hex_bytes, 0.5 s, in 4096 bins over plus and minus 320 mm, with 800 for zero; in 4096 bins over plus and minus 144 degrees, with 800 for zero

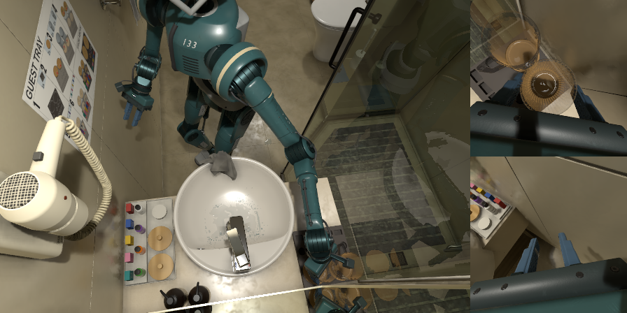R -370 930 579, -42 74 -53, -79 0 62, 35. L 329 996 51, 34 89 -31, -67 -1 -75, 83. Base. Camera 1912, 3 91 42, 100 -3 0

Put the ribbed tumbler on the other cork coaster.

800800800800800800AE27D180E8558017F880152F800800800
